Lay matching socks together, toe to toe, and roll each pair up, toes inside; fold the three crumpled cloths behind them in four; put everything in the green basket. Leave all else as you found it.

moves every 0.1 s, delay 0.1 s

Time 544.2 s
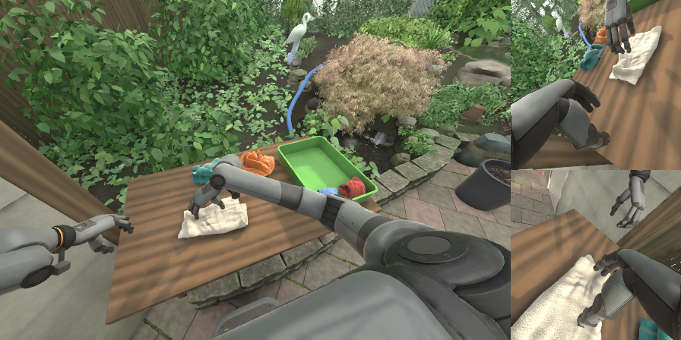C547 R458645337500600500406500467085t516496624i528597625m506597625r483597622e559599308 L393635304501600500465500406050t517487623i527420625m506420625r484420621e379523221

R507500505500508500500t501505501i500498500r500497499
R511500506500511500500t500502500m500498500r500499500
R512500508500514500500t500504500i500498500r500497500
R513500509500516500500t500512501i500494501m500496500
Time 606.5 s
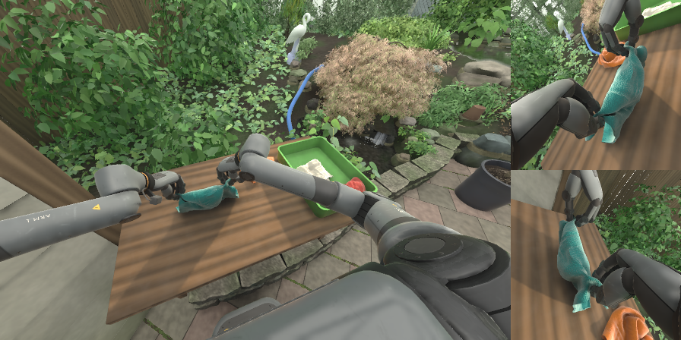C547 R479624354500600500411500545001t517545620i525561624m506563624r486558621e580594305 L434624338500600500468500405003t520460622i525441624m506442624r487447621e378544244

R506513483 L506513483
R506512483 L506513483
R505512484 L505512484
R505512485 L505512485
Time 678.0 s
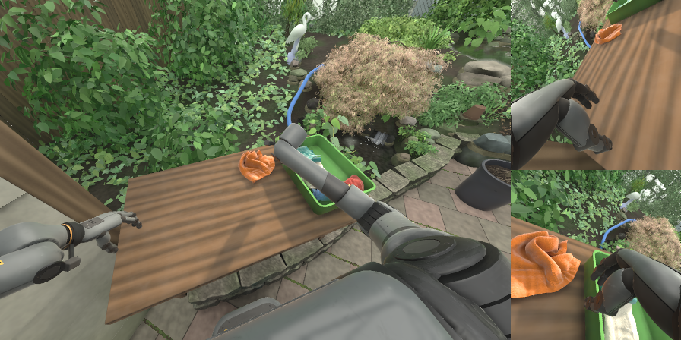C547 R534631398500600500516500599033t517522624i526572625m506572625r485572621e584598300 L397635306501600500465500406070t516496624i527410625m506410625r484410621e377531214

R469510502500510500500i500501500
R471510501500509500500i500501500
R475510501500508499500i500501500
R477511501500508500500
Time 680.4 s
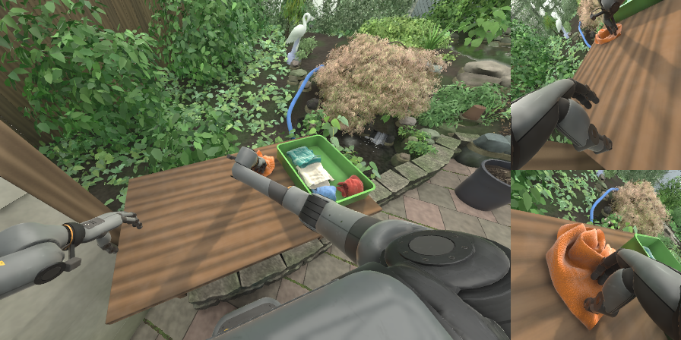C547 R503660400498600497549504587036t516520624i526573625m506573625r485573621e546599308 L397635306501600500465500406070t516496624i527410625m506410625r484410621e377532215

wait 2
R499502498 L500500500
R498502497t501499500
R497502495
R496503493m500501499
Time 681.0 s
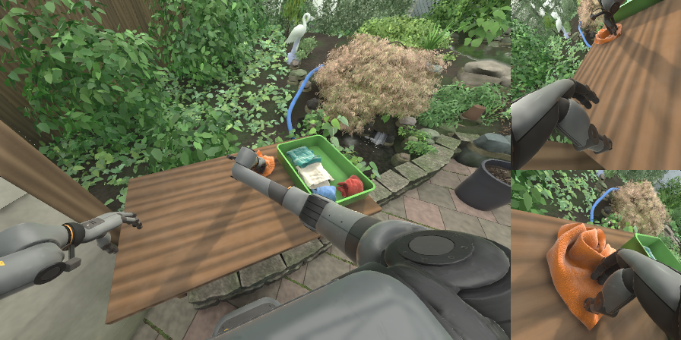C547 R503660400498600497549504587036t516520624i526573625m506573625r485573621e546600308 L397635306501600500465500406070t516496624i527410625m506410625r484410621e377532215

R495503492
R493502491
R491502489t500498500i500500499
R490502488499499499500
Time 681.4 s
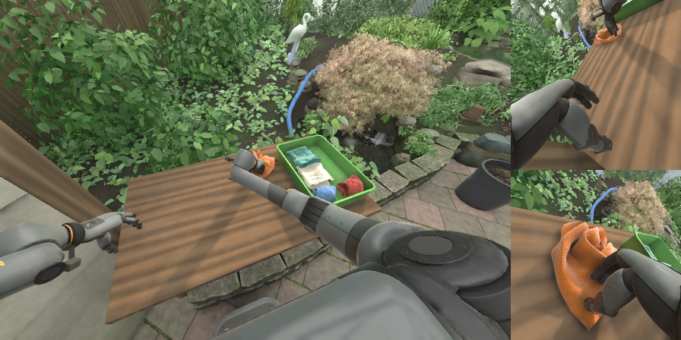C547 R501661397498600497549503587036t517521623i526573625m506574624r485573621e547601306 L397635306501600500465500406070t516496624i527410625m506410625r484410621e377532215

R489502487m500499501
R489502486500498500500
R488502484t500499500i500501500m500501500r500499499
R487502484500498500500t500505500i500498501m500500499r500496499
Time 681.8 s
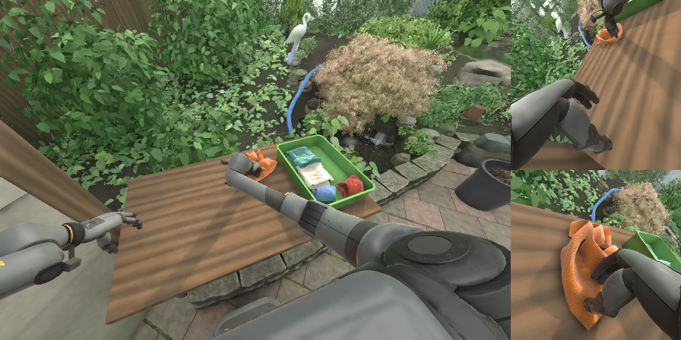C547 R496661392498600497548504588036t517521623i526573624m506574625r485573621e546603304 L397635306501600500465500406070t516496624i527410625m506410625r484410621e377532215

R487502484500498500500t500509499i500496500m500498499
R487502484500498500500t500509499i500495500
R487502484499497500500i500496499m500497500r500497500
R488502484499497500500t500500501i500498500
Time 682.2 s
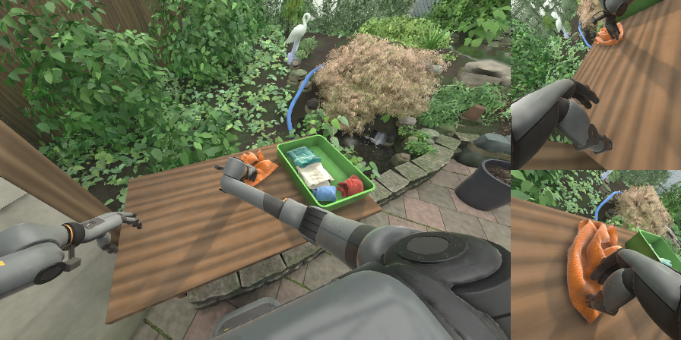C547 R491661385498600497546503589026t517529622i526571624m506573624r485570621e546605301 L397635306501600500465500406070t516496624i527410625m506410625r484410621e377532215

R489502485500497500500t500497501r500497500
R489501485500497500500t500496501e501503497
R488502485499497500500m500499501r500498500
R488502485499497500500t500496501
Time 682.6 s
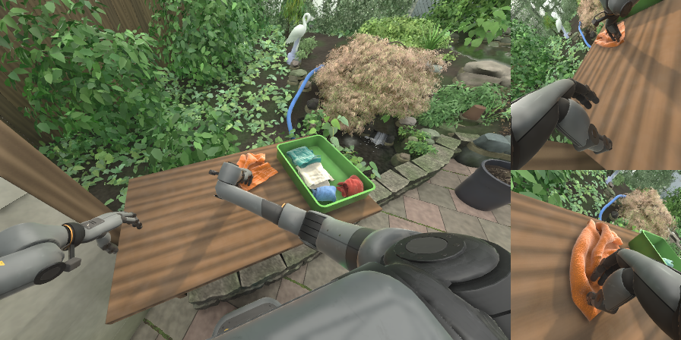C547 R486661379498600497542503591023t517531622i526569624m506571624r486567621e546607299 L397635306501600500465500406070t516496624i527410625m506410625r484410621e377532215

R488502484500496500500
R489502484500495500500m500499500r500499500
R489502484500495500500
R489502484500495499500
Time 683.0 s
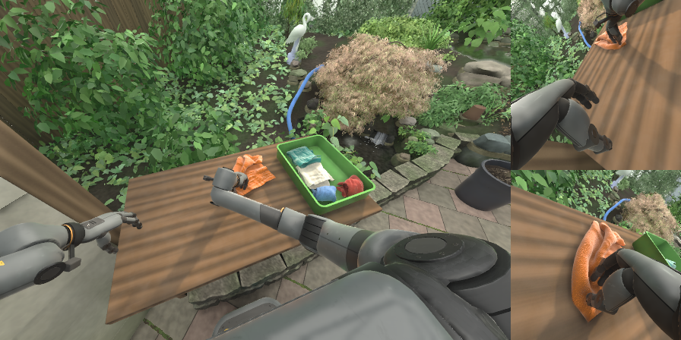C547 R481660373498600497536503593024t517529623i526569624m506570625r486565621e546608297 L397635306501600500465500406070t516496624i527410625m506410625r484410621e377532215

R488502484499495499500e502500500
R489502484499495500500e504500501
R490502485500494500500
R490502484500494500500r500499500
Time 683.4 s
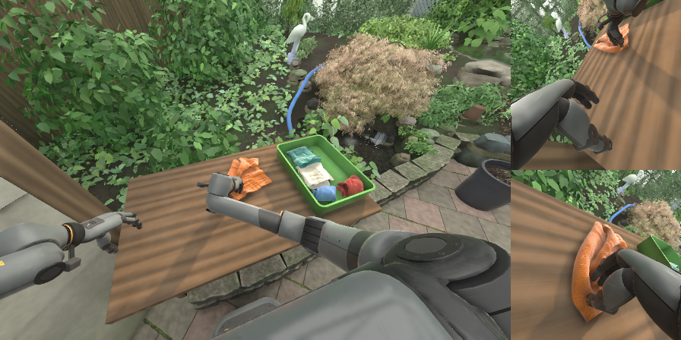C547 R476660367499600497530503595024t517529623i526569624m506570624r486565620e546609296 L397635306501600500465500406070t516496624i527410625m506410625r484410621e377532215

R490502484499494500500
R490502484499494500500
R490502484500493500500
R491502484500493500500
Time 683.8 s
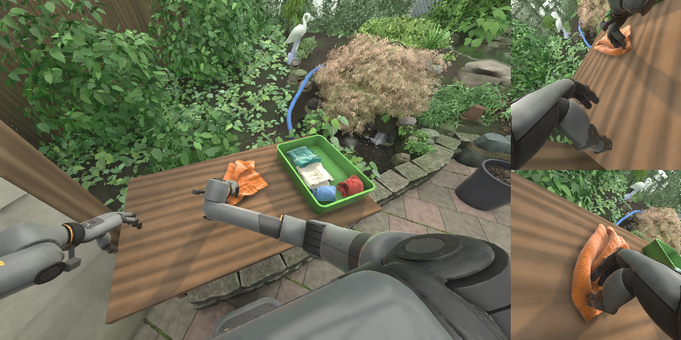C547 R472660361499600497521504598024t517529623i526569624m506570624r486564620e547610294 L397635306501600500465500406070t516496624i527410625m506410625r484410621e377532215

R493502485500493500500
R493502485500493500500
R493502484499493500500
R493502484499493500500
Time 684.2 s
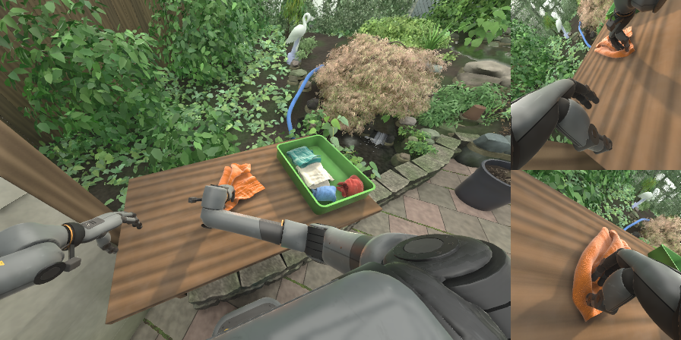C547 R469660354500600497511503599024t517529623i526569624m506570624r486564620e548611292 L397635306501600500465500406070t516496624i527410625m506410625r484410621e377532215

R494502484500492500500
R494502484500492500500
R494502485499492500500
R495502485499491500500
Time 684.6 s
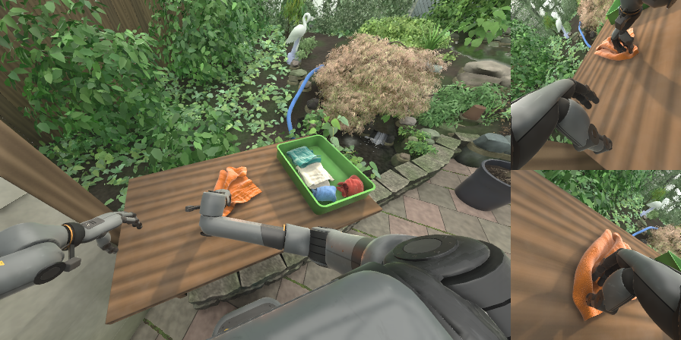C547 R466660348500600497500503600024t517529623i526569624m506570624r486564620e550612291 L397635306501600500465500406070t516496624i527410625m506410625r484410621e377532215

R496502484500491500500
R496502485500492500500
R497502485500492500500e507500500
R498502485500492500500e509499501
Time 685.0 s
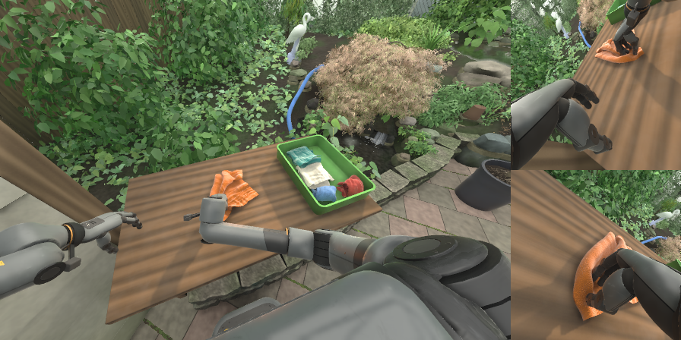C547 R464660342500600497488503599024t517529623i526569624m506570624r486564620e553613289 L397635306501600500465500406070t516496624i527410625m506410625r484410621e377532215

R498502485499492500500
R498502485499491500500
R499502484500491500500
R500502484500491500500
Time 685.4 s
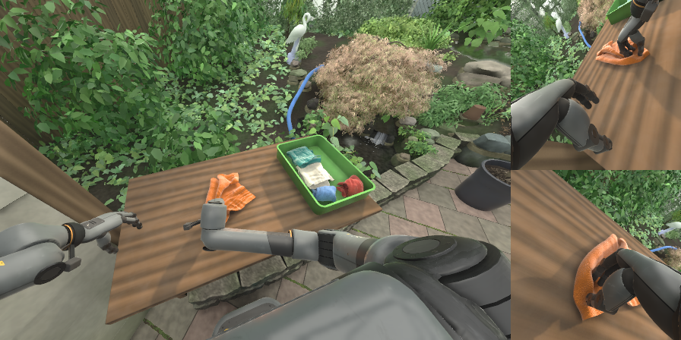C547 R462660336501600497476503597024t517529623i526569624m506570624r486564620e556613289 L397635306501600500465500406070t516496624i527410625m506410625r484410621e377532215

R500502484499491500500
R500502485499491500500
R501502486500492500500
R501502486500493500500
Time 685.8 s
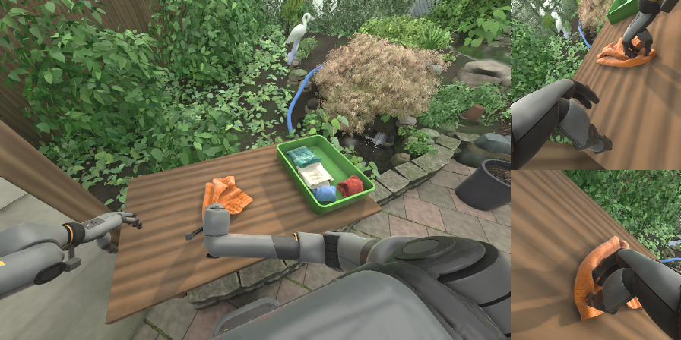C547 R462660330501600497463503593024t517529623i526569624m506570624r486564620e560613289 L397635306501600500465500406070t516496624i527410625m506410625r484410621e377532215

R501502488500494500500
R500502491500495499500
R500502495
R500502497499499500500
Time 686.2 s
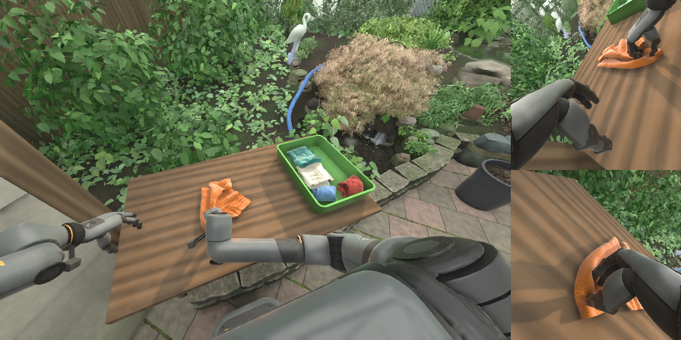C547 R462660325501600497455503589024t517529623i526569624m506570624r486564620e562613288 L397635306501600500465500406070t516496624i527410625m506410625r484410621e377532215

hold
hold
R502502497500499500500
R504502494500498500500t500496500i500501500r500502501
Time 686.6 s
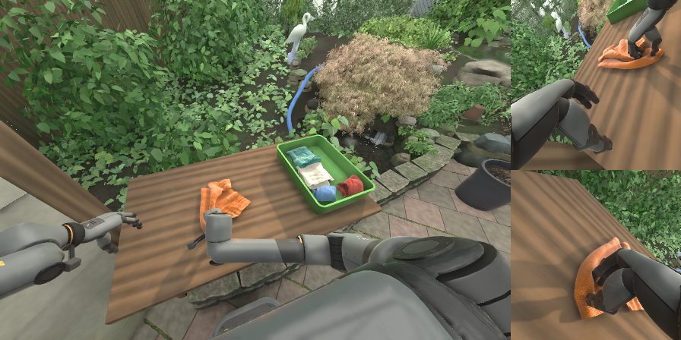C547 R462660325501600497455504589024t517529623i526569624m506570624r486564620e562613288 L397635306501600500465500406070t516496624i527410625m506410625r484410621e377532215

R505502491500498500500t500493500i500502500m500502500r499506501
R507502490500498500500t500493501r499508500
R508502489500497500500t500493501i500502500m500503500r499507500
R508502488500497500500t499494501
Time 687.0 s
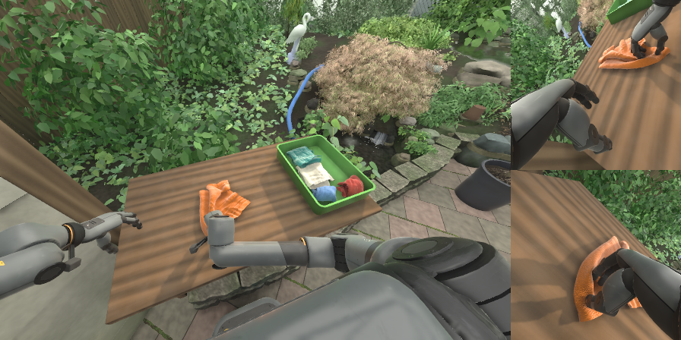C547 R464661322501600497452503588029t517526623i526571624m506571624r485569621e565613287 L397635306501600500465500406070t516496624i527410625m506410625r484410621e377532215

R508502488501497500500
R508502488501497500500t499495501
R507502488500497500500e510498499
R507502489500497500500t500498500i500501500r500499500
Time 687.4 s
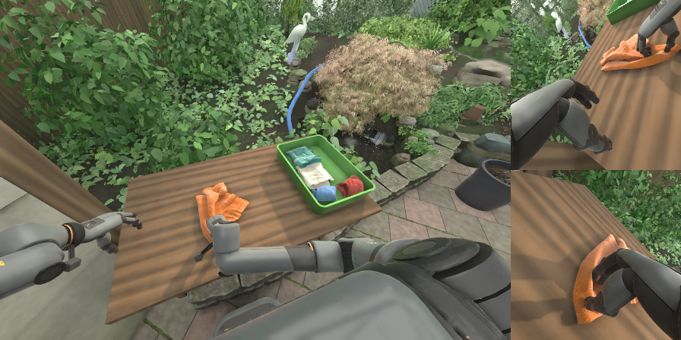C547 R467660317501600498448502586034t517523623i526572624m506573624r485572621e569613285 L397635306501600500465500406070t516496624i527410625m506410625r484410621e377532215

R506502491i500499500m500498500
R505502493500498500500t500499500
R504502496t500502500m500499500r500496500
R502502498t501508499i500496500m500499500
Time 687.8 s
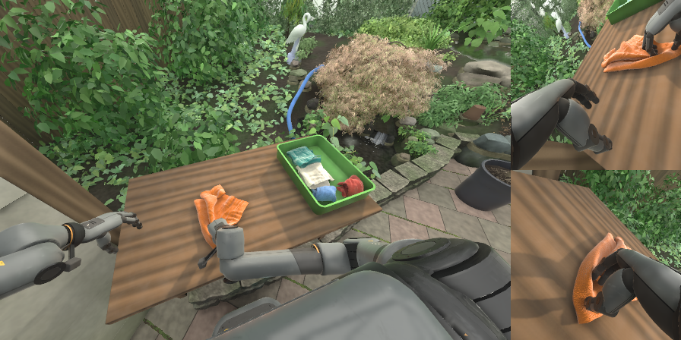C547 R469660314501600499446501584033t517523623i526572624m506572624r485571621e573612284 L397635306501600500465500406070t516496624i527410625m506410625r484410621e377532215

Rt501513498i500494499m500498499
Rt501510498r500498500
Rt500504500i500497500m500498500r500498500 Lm500501500
R500499500t500499500i500501500r500499500 L501500501t500497500i500501500r500502500
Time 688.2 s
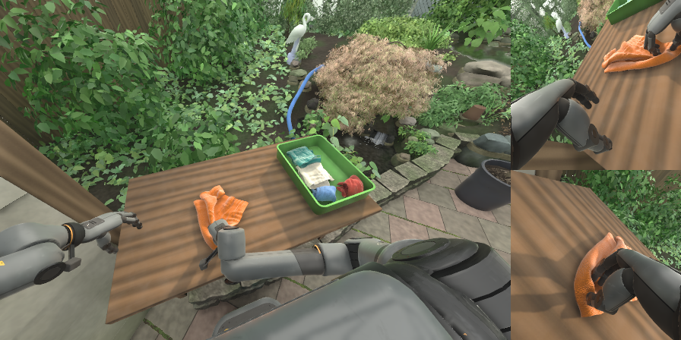C547 R469661313501600498445502584020t518532622i525567624m506570624r486568621e573612284 L397635306501600500465500406070t516496624i527410625m506410625r484410621e377532215

R501494500t499494502m500500501r500501500 L503500503t500501500i500499500r500500499
R501490500t499490502i500505501m500503501r500505500 L505500505500501500500t500499500i500501500r500503500
R501487500501500500500t499492502i500502501m500501501r500503500 L506500506t501491500i500505500m500503499r500504500
R501487501t500493500i500504500m500503500r500505500 L506500507t500498500i500503500m500503500r500503500
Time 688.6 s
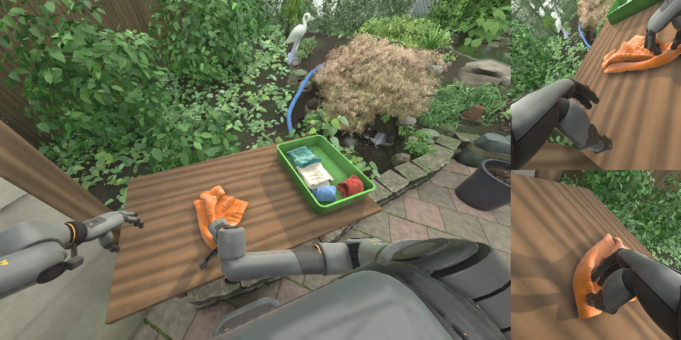C547 R470658313501600498445502584025t517528623i526569624m506570625r486568621e573612284 L399635307501600500464500407069t516496624i527410625m506411625r484411621e377532216

R501488501501500501500t500499500i500499500m500499500r500501500 L507500507500501500500i500501500m500501500r500504500
R503489501501501501500t500496500i500503500m500503500r500504500 L508500509t500493500i500505500m500504500
R505491503t500499500i500501500m500501500r500501500 L510500510500501500500t500498500i500503500r500503500
R508492507501503500500t500495500i500504500m500504500r500504500 L512501510500501500500t500497500i500504500m500505500r500502500
